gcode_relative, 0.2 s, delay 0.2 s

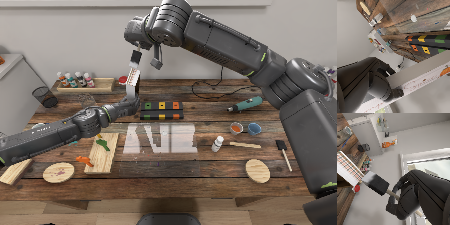R 589 93 1196, 65 2 -76, 27 93 25, 0, tips 15 29 90, 16 46 91, 5 38 52, -8 36 47, -18 35 43. L 552 151 995, 99 -7 -11, 10 95 29, 16, tips 13 -21 105, 18 -57 105, 4 -42 103, -10 -45 102, -23 -48 91. Base. Head 0 52. Camera 130 2 1439, 62 0 -79, 0 -100 0

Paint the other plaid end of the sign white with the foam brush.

T1 G91 G1 X-17.0 Y6.6 Z-14.6 A1.7 B-0.8 C1.5 S0.0
T2 G91 G1 X0.0 Y0.0 Z0.0 A0.0 B0.0 C0.0 S1.5
T2 M100 (little) -1.1 -0.3 0.1
